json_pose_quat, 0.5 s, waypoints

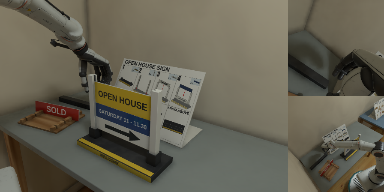R 567 429 145, 0 -1 -100, 92 40 -1, 49, tips 21 31 177, 30 102 178, 6 102 177, -18 103 173, -39 106 155. Base. Camera 161 -524 467, 56 76 -34, 81 -59 2
{"arm": {"position": [0.567, 0.429, 0.145], "rotation": [0.004, 0.548, 0.837, -0.005], "gripper": 0.049, "thumb": [0.021, 0.031, 0.177], "index": [0.030, 0.102, 0.178], "middle": [0.006, 0.102, 0.177], "ring": [-0.018, 0.103, 0.173], "little": [-0.039, 0.106, 0.155]}, "base": [0.000, 0.000, 0.000]}

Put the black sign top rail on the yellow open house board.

{"arm": {"position": [0.553, 0.566, 0.062], "rotation": [0.004, 0.545, 0.839, -0.003], "gripper": 0.050, "little": [-0.039, 0.105, 0.155]}}
